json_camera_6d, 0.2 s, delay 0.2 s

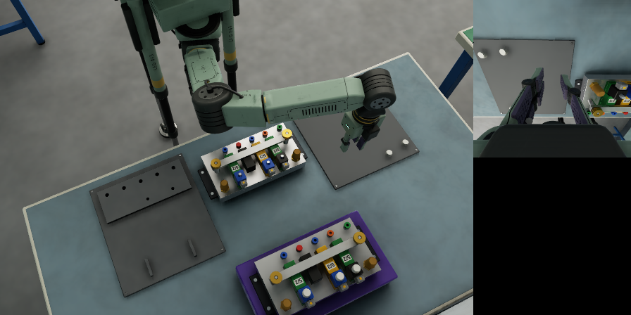R 305 -38 1157, 2 44 90, -91 39 -17, 30. Base. Camera 1149, -2 -44 -90
{"arm": {"position": [0.305, -0.038, 1.157], "rotation": [0.423, 0.811, -0.403, -0.906, 0.386, -0.173], "gripper": 0.030}, "base": [0.000, 0.000, 0.000]}

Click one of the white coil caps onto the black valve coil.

{"arm": {"position": [0.409, -0.045, 1.201], "rotation": [0.423, 0.807, -0.411, -0.906, 0.390, -0.167], "gripper": 0.030}, "base": [0.000, 0.000, 0.000]}
